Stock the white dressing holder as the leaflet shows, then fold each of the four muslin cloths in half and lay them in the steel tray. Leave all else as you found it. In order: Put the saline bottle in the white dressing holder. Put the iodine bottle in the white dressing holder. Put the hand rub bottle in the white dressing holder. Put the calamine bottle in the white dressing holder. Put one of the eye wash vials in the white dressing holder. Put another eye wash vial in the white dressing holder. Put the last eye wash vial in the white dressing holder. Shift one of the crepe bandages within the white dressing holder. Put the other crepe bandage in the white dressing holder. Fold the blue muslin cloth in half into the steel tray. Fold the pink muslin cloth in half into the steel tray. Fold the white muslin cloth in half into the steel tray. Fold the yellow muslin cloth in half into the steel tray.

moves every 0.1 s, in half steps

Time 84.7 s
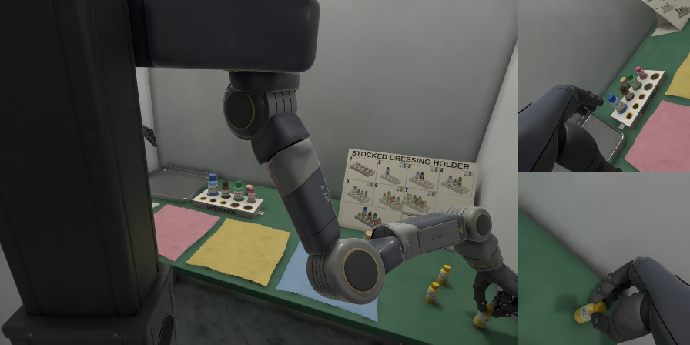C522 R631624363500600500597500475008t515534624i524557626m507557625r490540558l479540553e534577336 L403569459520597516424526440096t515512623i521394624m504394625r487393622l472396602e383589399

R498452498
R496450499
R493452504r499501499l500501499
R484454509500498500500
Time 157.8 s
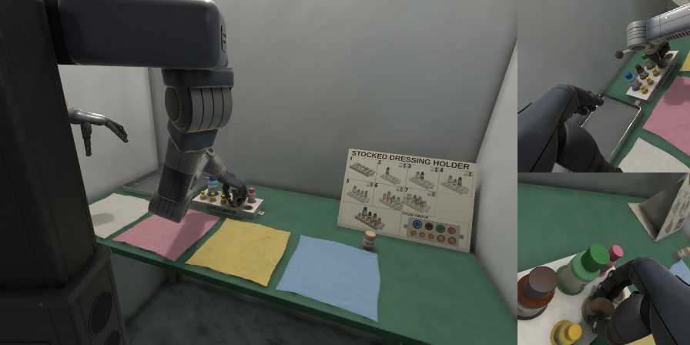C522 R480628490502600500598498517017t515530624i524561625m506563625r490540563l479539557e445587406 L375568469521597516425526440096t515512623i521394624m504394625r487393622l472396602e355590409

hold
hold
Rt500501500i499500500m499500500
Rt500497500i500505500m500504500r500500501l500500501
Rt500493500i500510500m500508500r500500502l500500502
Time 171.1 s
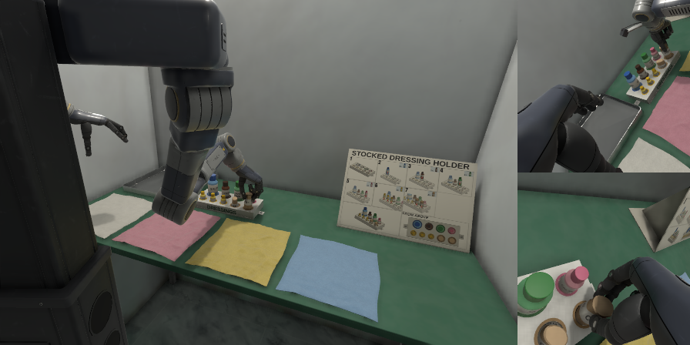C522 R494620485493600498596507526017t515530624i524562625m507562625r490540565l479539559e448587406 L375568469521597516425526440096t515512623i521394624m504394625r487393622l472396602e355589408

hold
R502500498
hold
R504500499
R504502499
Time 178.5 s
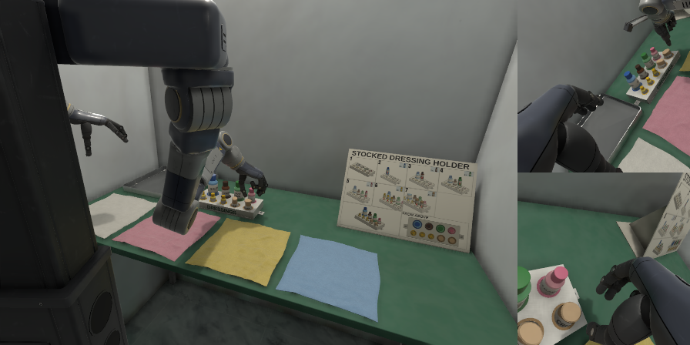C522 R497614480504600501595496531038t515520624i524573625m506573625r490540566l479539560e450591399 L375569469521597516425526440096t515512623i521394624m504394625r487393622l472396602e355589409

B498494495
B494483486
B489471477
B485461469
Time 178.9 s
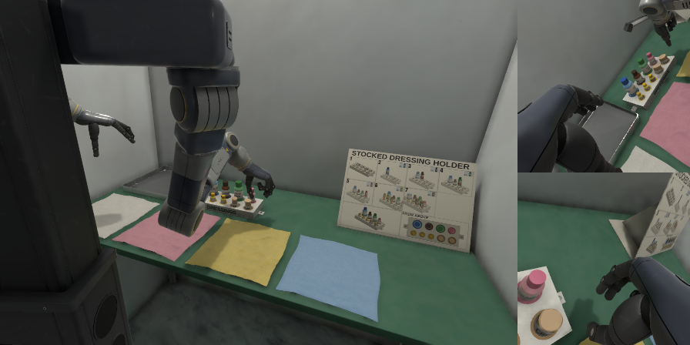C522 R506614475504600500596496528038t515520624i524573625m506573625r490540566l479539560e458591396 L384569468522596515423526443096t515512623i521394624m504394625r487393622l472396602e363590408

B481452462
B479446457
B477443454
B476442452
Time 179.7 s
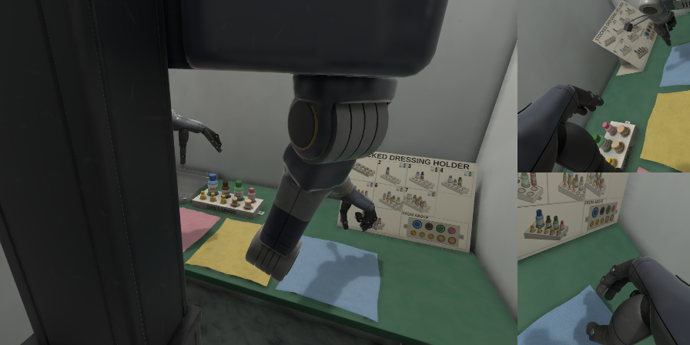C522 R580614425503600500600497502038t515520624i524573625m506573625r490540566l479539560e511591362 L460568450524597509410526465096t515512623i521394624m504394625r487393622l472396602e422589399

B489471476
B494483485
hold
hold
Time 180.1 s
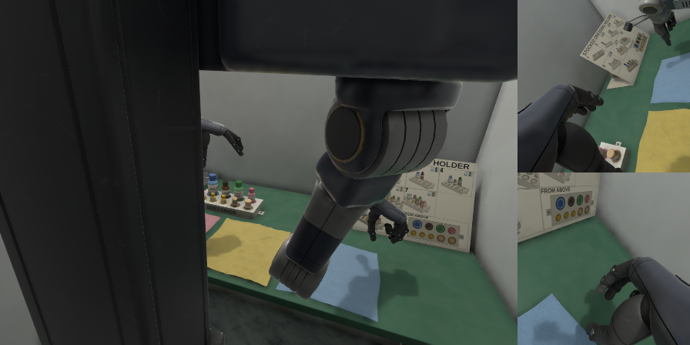C522 R591614413503600500600497497038t515520624i524573625m506573625r490540566l479539560e519590354 L473568444524597508408526469096t515512623i521394624m504394625r487393622l472396602e433589395

hold
hold
hold
hold
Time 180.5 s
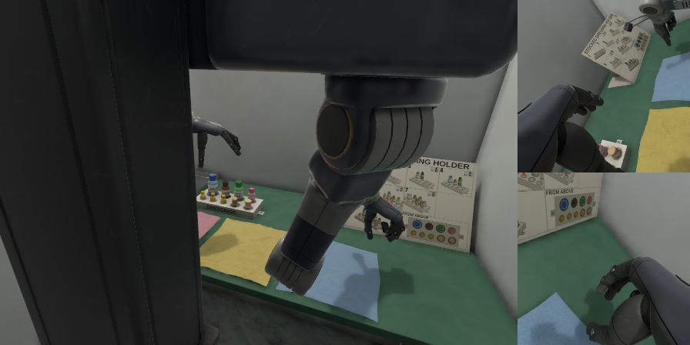C522 R590614415504600499600496497038t515520624i524573625m506573625r490540566l479539560e519591354 L472569445525597508408526469096t515512623i521394624m504394625r487393622l472396602e432589396

hold
hold
hold
hold
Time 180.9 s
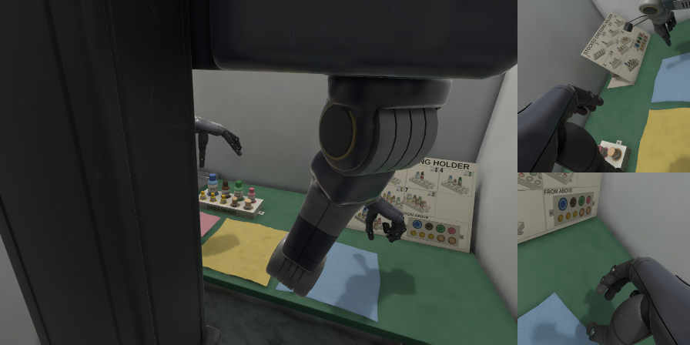C522 R590614414504600500600496497038t515520624i524573625m506573625r490540566l479539560e519591354 L472569445525597508408526469096t515512623i521394624m504394625r487393622l472396602e433589396

hold
Lr500502501
Li501500500m501500500r500525500l501510505
Li502500500m502500500r501555484l504540505
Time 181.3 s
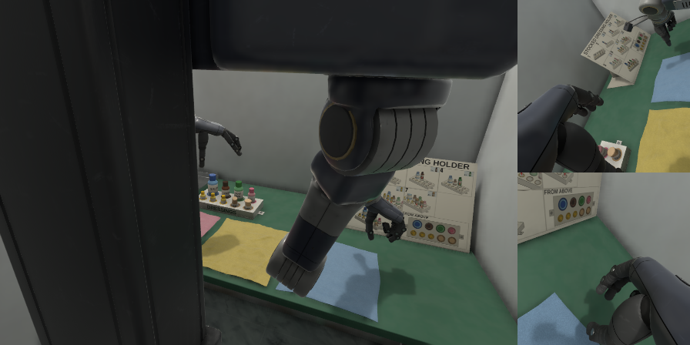C522 R590614414504600500600496497038t515520624i524573625m506573625r490540566l479539560e519591354 L472568445525597508408526469096t515512623i521394624m504394625r487401623l472398604e433589396

Li502500500r502558458l507562483
Lr502536446l506550456
Lr501512464l503523457
Lr501501486l500502475
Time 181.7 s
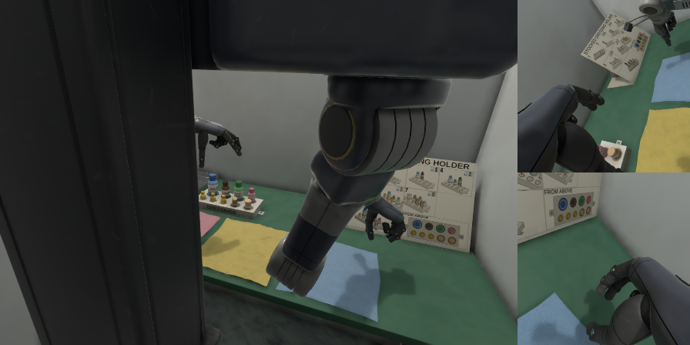C522 R590614414504600500600496497038t515520624i524573625m506573625r490540566l479539560e519591354 L472568445525597508408526469096t515512623i523394624m506394625r490460570l479462569e433589396

Lr500500496l500500494
R500500496500496500500t500495500i500504500m500505500 L506504494500498500500t500495501i500508501m500505500r500500498l500499496
R496502490500484500500i500505500 L532520483498488504500t500488501i500515501m500512500
R493502485500472500500 L556538473494476506500t500488501i501514500m500512500
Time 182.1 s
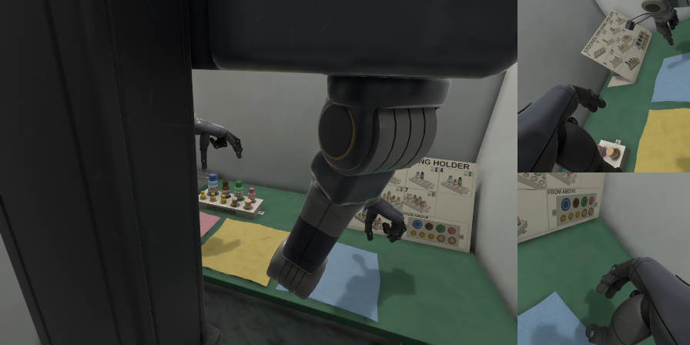C522 R590614414504600500600496502045t515517624i524577625m506577625r490540566l479539560e520591352 L475571444523597508409525465090t515506624i523403626m506400625r490460566l478461560e433591393

R493502481501468502500 L566544466494472506500t500487500i501511500m500512500
R493502481501466502500 L568542465496472505500t500488500i500512500m500512500
R491502482500466500500 L567542468496474505500t500487500i500506500m500512500
R491502482500466500500 L564544470496474505500t500495500i500505500m500510500
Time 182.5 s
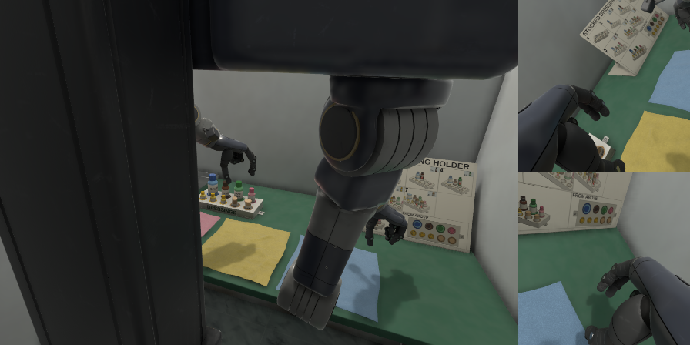C522 R588615410503600501596497527048t515516624i524578625m506578625r490540566l479539560e524595340 L489580437517598507418519446058t515490624i524418625m506416625r490460566l478461560e436595379

R492502484500466500500 L563546468497472507500t500496500i500504500m500505500
R492502484500466500500 L564544467497472507500t500497500m500503500
R491502482500468500500 L565544469496472505500t500495500m500502500
R493502481501468502500 L564544470494472506500t501486498i499506499m500507498r500500497l501500498
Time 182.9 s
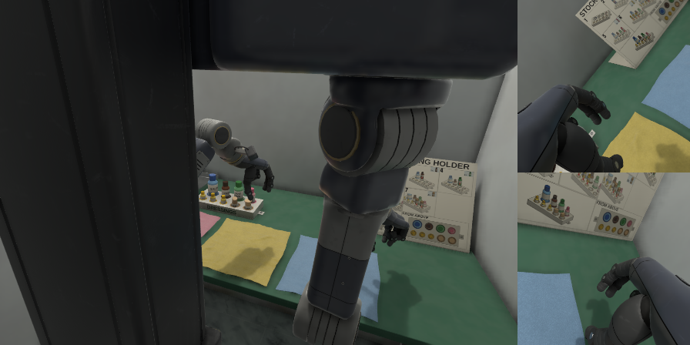C522 R587616407503600501586496551048t515516624i524578625m506578625r490540566l479539560e529596328 L504591430511599507430513430049t515485624i524422625m506421625r490460566l478461560e435595373

R491502482499466503500 L564544470494472506500t500497500i500502500m500502500r500499500l501500500
R492502484498466501500 L564544470496472505500t500503500i500498500m501498500r500500501
R492502484500468500500 L564544470496472505500t499507501l500500501
R491502482500468500500 L564546470494472506500m500498500
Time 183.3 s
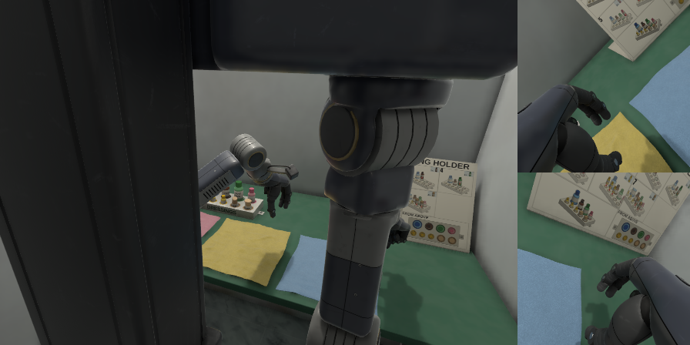C522 R585616403502600501570498571048t515516624i524578625m506578625r490540566l479539560e532595319 L518601424505600505446507416046t515483624i523422625m507422625r490460566l479461559e440595377

R491502482500466500500 L562548471493472504500
R491502485501466502500 L556548473495474503500
R491502485501466502500e512494474 L541548479497484502500
R491506482500468500500 L525550487498494501500
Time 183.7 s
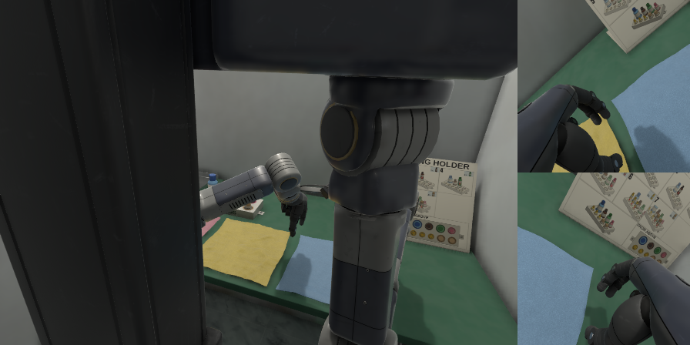C522 R584617400501600502550498587048t515516624i524578625m506578625r490540566l479539560e535594313 L530612418501600502461502408048t515485625i523422625m506422625r490460566l479461560e448593382

R488520484500476500500 L514550492
R489528486500486500500 L506546494
R493518493500492500500 L502526496
R496506498 L499506498
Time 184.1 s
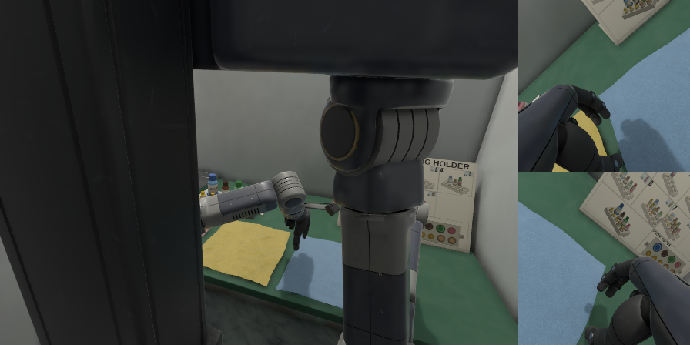C522 R582622397501600502538498593048t515516624i524578625m506578625r490540566l479539560e538592306 L533621417500600501462501408048t515485625i523421625m506422625r490460566l479461560e447593381

hold
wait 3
R497498499
hold
R496498500
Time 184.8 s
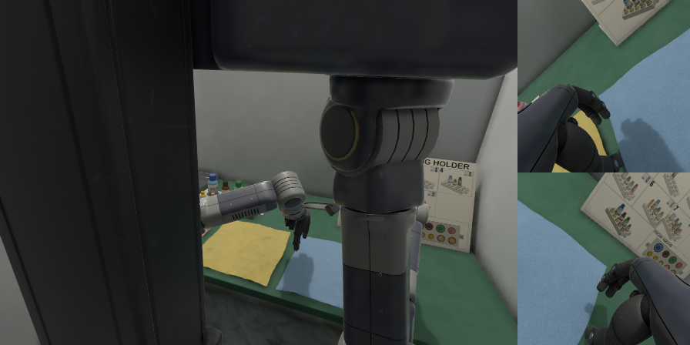C522 R582622397501600502537498593048t515516624i524578625m506578625r490540566l479539560e538592306 L533621417501600501462502408048t515485625i523421625m506422625r490460566l479461560e447593381

hold
hold
R499500498 L499502498
R499516498 L499518498
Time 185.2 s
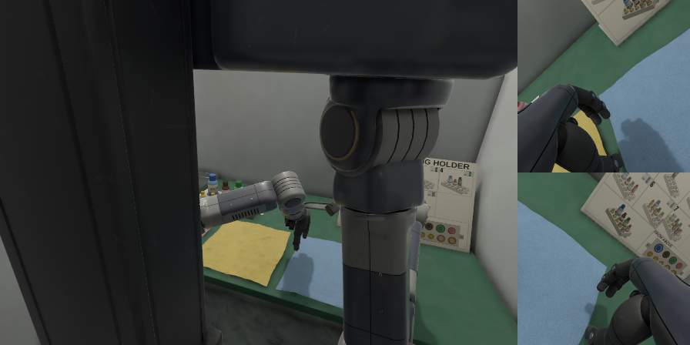C522 R582622398501600502537498593048t515516624i524578625m506578625r490540566l479539560e538592306 L533621417501600501462502408048t515485625i523421625m506422625r490460566l479461560e447593381

R499536498 L500536500
R498544497 L498544501
R496542498 L498544501
R497534499 L497538499
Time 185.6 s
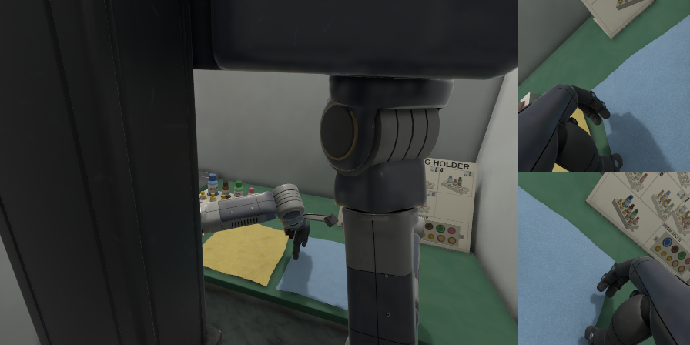C522 R582631397501600502537498593048t515516624i524578625m506578625r490540566l479539560e538591303 L533630417500600501462501408048t515485625i523421625m506422625r490460566l479461560e445594379

R499526498 L497530499
R499518498 L497520499
R497510499 L499512498
R497508499 L499508498
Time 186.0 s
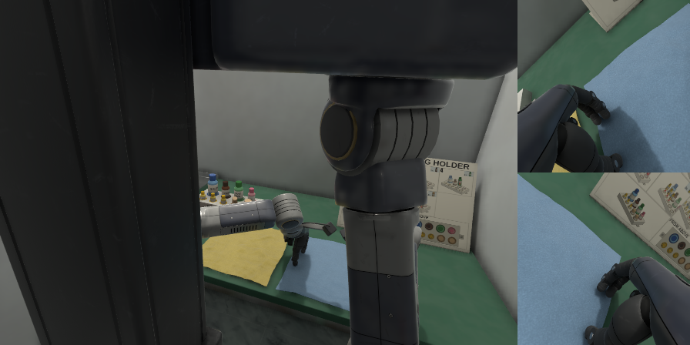C522 R582635397501600502537498593048t515516624i524578625m506578625r490540566l479539560e539590302 L533635417501600501462501408048t515485625i523421625m506422625r490460566l479461560e445594379

R499508498 L499506498
L497504499
hold
hold
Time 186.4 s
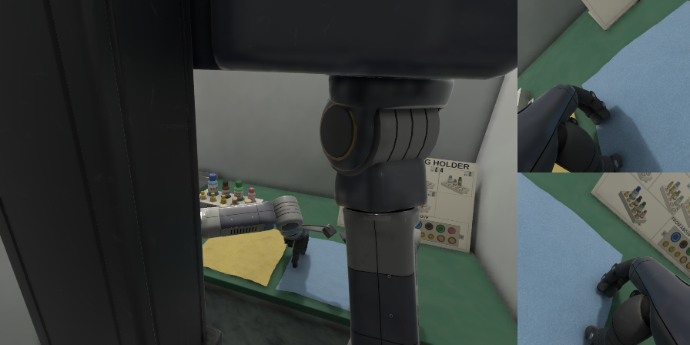C522 R582636397501600502537498593048t515516624i524578625m506578625r490540566l479539560e539590302 L533636418501600501462502408048t515485625i523421625m506422625r490460566l479461560e444594378

hold
R497500499 L497502499
R497502499
L499502498
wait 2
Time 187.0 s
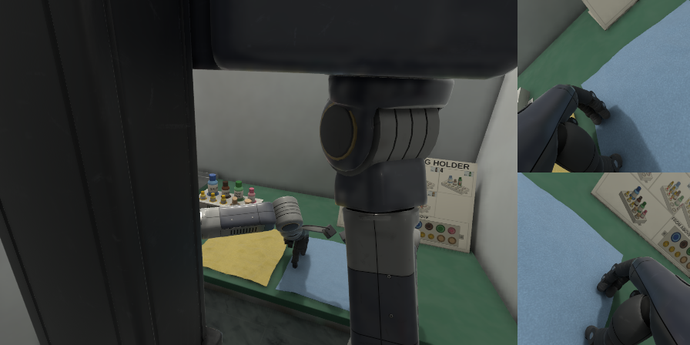C522 R582637397501600502537498593047t515516624i524578625m506578625r490540566l479539560e539590302 L533637417501600501462501408048t515485625i523421625m506422625r490460566l479461560e444594378

hold
Rt500506500i500495500m500495500 Lt501494500i500505500m500504500
hold
Rt500506500i500495500m500495500 Lm500504500
Rt500506500i500495500m500495500 Lt500494499i500504500m500504500
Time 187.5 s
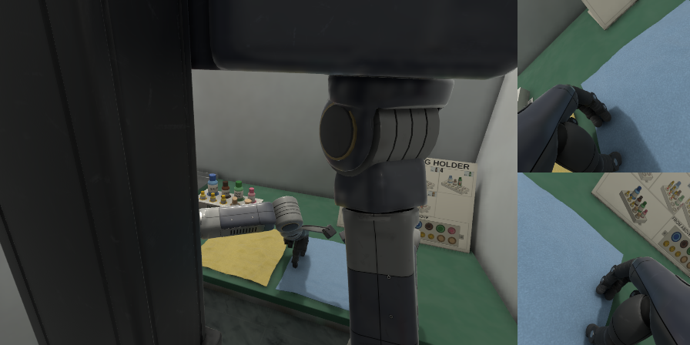C522 R581637397501600502537498593040t515518625i524573625m506573625r490540566l479539560e539590302 L533637417501600501462501408041t515482625i523426625m506426625r490460566l479461560e444594378

Ri500495500m500495500 Li500504500m500504500
Rt500506500i500495500m500495500 Lt500495500i500504500m500504500
Rt500502500i500495500m500495500 Lt500496500i500504500m500504500
Ri500495500m500495500 L498500501t500496500i500504500m500504500
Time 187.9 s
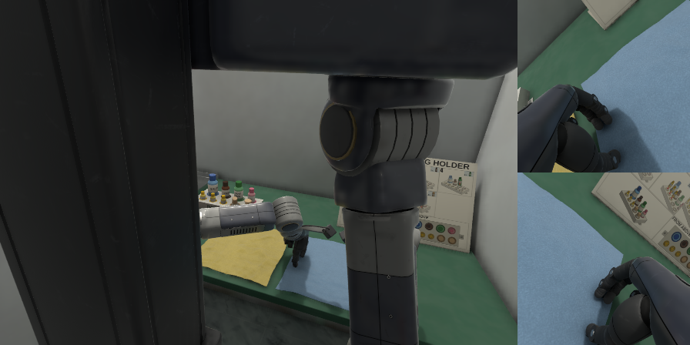C522 R581636397501600501537498593033t515518625i524566625m506566625r490540566l479539560e539590302 L533637417501600501462501408033t515480625i523432625m506431625r490460566l479461560e444594378

Rt500502499i500495500m500495500 Lt500494500i500504500m500504500
Ri500495500m500495500 Li500504500m500504500
R500502500i500495500m500495500 Lt500494499i500504500m500504500
Ri500495500m500495500 Lt500492499i500504500m500504500
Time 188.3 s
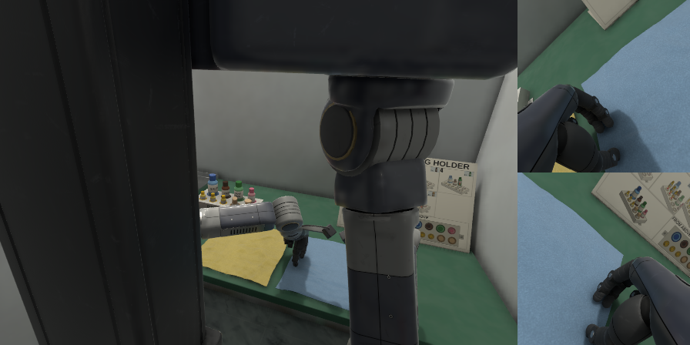C522 R581637397501600502537498593027t515518624i524560626m506560626r490540566l479539560e539590302 L533637417501600501462501408025t515476624i523437625m506436625r490460566l479461560e444594378

Ri500494500m500495500 Li500504500m500504500
Ri500494500m500494500 Li500504500m500504500
Ri500494500m500494500 Lt500495500i500505500m500504500
Ri500494499m500494499 Lt500494500i500505500m500504500
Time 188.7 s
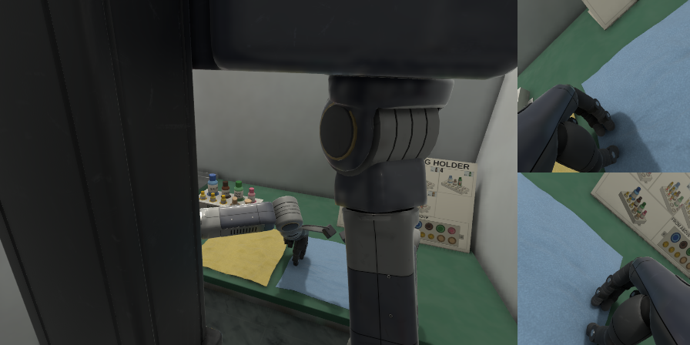C522 R582636398501600502537498593020t515520624i524553626m507555626r490540566l479539560e539590302 L533637417501600501462501408017t515474625i523442625m506441625r490460566l479461560e444594378

Ri500494499m500498499 Lt500493500i500505500m500504500
Rt500503500i500497499m500498499 Lt500498499i500505500m500505500
Rt501508499i499498499m500497498r500500499l500500499 Li500505500m500505500
Rt501512499i499497499m499494498r500500497l501500497 Li500505500m500505500
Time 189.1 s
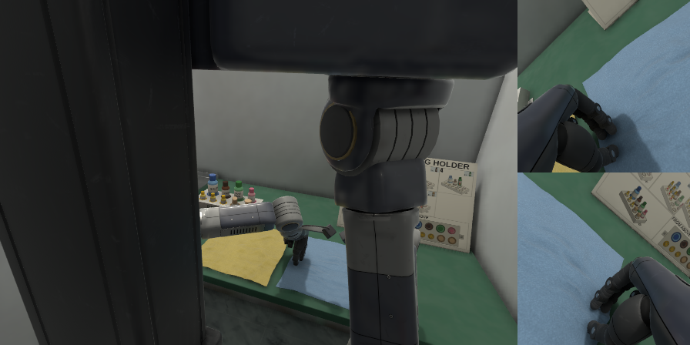C522 R582637397501600502537498593012t515523624i523548624m507552624r490540565l478539559e539590302 L533637417501600501462501408011t515473624i524448626m506447625r490460566l479461560e444594378

Rt501512498i499497499m499494498 Li500506499m500505500
Rt501511498i499497499r500500497l501501497 Lm500505500
Rt501509498i499496499m500496499r500500497l501500498 Lt500497500i500501499m500501499
Rt500505499r500500497l500500498 Lt501493499i499502499m500503498r500500499l500500499
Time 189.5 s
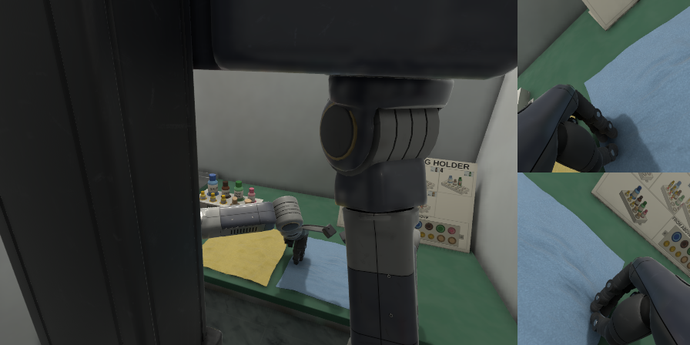C522 R582637397501600502537498593000t516532623i523545624m506547624r490540561l479540555e539590302 L533637418501600501462502408004t515471624i523454624m506450625r490460566l479461560e444594379

Rt500505499i499497499m500496499r500500497l500500498 Lt501489498i499503499m500504498r500500497l501500497
Rt500505499m500495499r500500497l500500498 Lt501489497i499502499m500505498
Rt500505499l500501498 Lt501491498r500500497l501499497
Rt500505499r500501498l500501498 Li499503499m500502499r500500497l501500497
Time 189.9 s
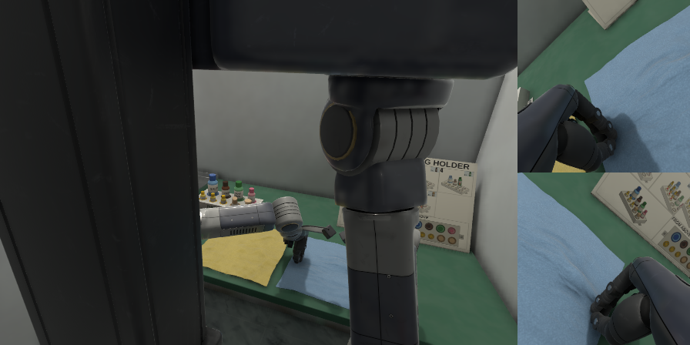C522 R582637397501600502537498593000t516533623i522544623m507545624r491540558l479540553e539590302 L533637417501600501462501408000t515464623i522455624m506454623r490460562l479460556e444594378

Rt500506499 Lr500500497l500500498
Rl500501499 Lr500500497l500500498
Rm499496498r499501499l500501499 Lt501494498m499502499r500499497l500500498
Ll500499498
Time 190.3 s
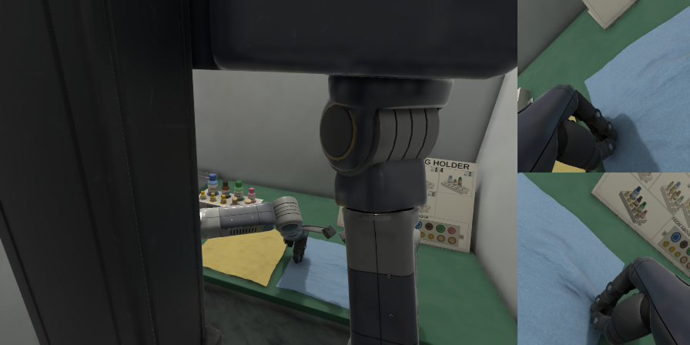C522 R582637397501600502537498593000t516534623i522544623m507546625r490541557l478541551e539590302 L533637418501600501462502408000t515464623i523455624m506454623r490460559l479460553e444594378

R499500498r499501499 Lr500499498l500499498
R499496498r500502499 L499494498r500499498
R499490498i500498499 L499488498l500499499
R500486500 L499486498r500499499l500499499
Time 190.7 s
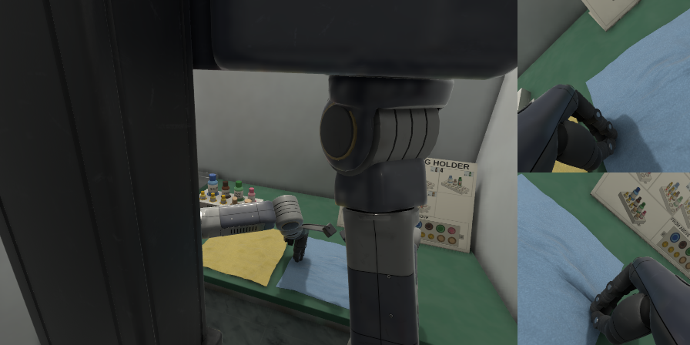C522 R582635397501600502537498593000t516535623i523544624m506543623r490543556l478542551e539590302 L533636417501600501462502408000t515464623i523455624m506455623r490459557l478459551e444594378

R498486501t500505499 L497486499r499498499
R497486499t500505499 L497486499
R497486499i499498499 L497486499t500497499i500498500m500498500r500499499l500499499
R497490499 Lt500500501i500497501m501497501r500500501l501500501
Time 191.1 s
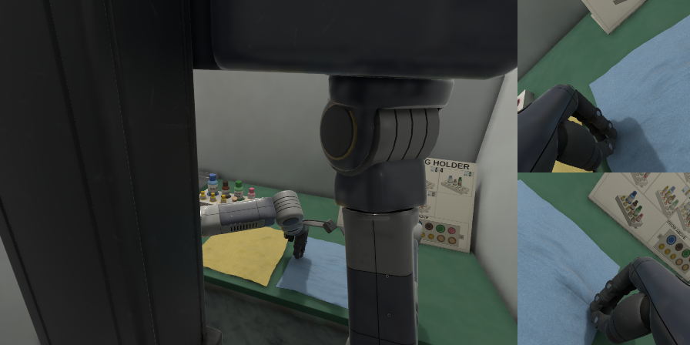C522 R582633397501600502537498593000t516535623i523545624m506543623r490543556l478542551e538591303 L533633418501600501462502408000t515463623i523453624m506453623r490457556l478458551e445594379

Ri499501500m500503500 Lr500501502l501501502
Lr500501503l501502503
Lt501496498i500502499m500502499
Rt500499500i500501500m500502500 L500498500t501494498l500500501
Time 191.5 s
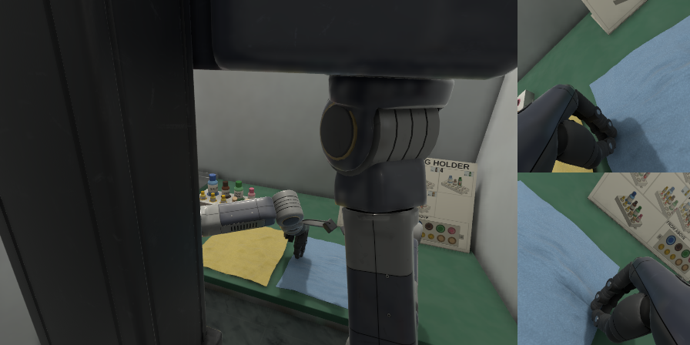C522 R582633397501600502537498593000t516537623i523547624m506546624r490543556l478542551e538591303 L533633418501600501462502408000t515463623i523452625m506452624r490458559l479460553e445594379

R501498497t499490502i502512503m501513503r500499502l500500501 L501498502t500505501i502490502m501490502r500500502l500500501
R503496498t499474503i503532504m502528504r500499504l501498505 L504496502t500525503i502470504m503468504r500501505l501502503
Rt500464502i503539502m500544502r500497507l500499505 L504496502t500539501i501458501m500460502l501503504
Rt500471499i500533498m499534499r500498507l501498506 Lt500533500m498465499r500500503l501502503
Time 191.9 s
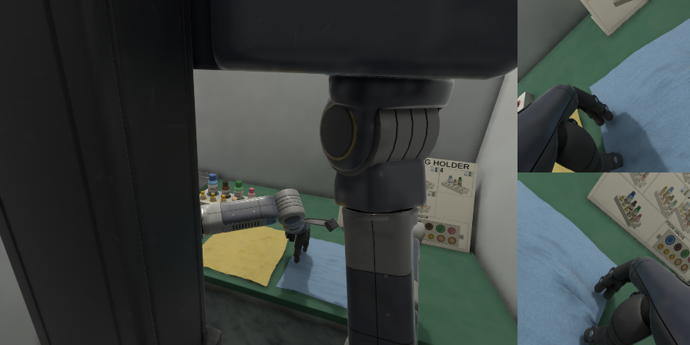C522 R582632397501600502537498593060t515507626i526582628m507583628r490540562l478540556e538591303 L534632418501600501462501408058t515491626i525418628m508418627r490459563l479462557e446593380

Ri498520497m499522498r500499505 Li498479497m498480497r500500502l500500502
R499498498r500500502l501499503 Lr500500502
Rr500500502
Rl500500501 Ll500499501
hold
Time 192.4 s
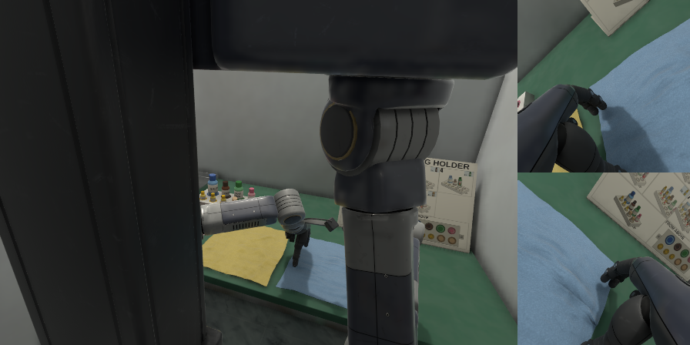C522 R582632397501600502537498593084t515497624i524596625m506596626r490540566l479539560e538591303 L534632418501600501462502408084t515503625i523404625m507404625r490459565l479461559e446593380

Lm500500501
hold
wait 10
R497508499 L497508499
R497516499 L497518499
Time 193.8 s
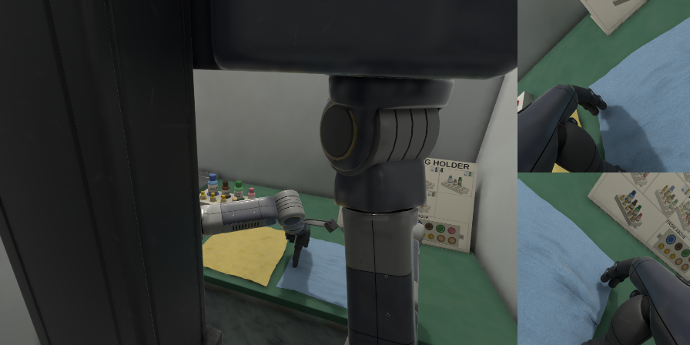C522 R582634397501600502537498593084t515497624i524596625m506596626r490540566l479539560e538591303 L534634418501600501462501408084t515503625i523404625m507404626r490459566l479461559e446594379

R499518498 L497518499
R499514498 L499514498
R497510499 L499512498
R497506499 L499508498
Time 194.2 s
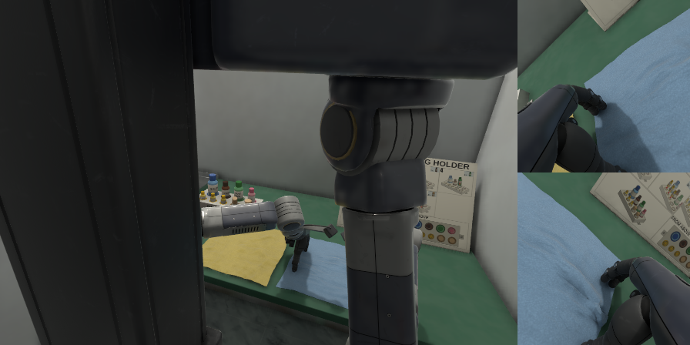C522 R582637397501600502537498593084t515497624i524596625m506596626r490540566l479539560e538591303 L534637418501600501462502408084t515503625i523404625m506404626r490459566l479461559e445594379

hold
R497502499 L497502499t500498500i500502500m500501499
Lt500493501i500504501m500503500r500500498l500500498
Rt501501501 Lt500490501i500505501m500505500r500500497l501500497
Rt501506501i500496500m500496500
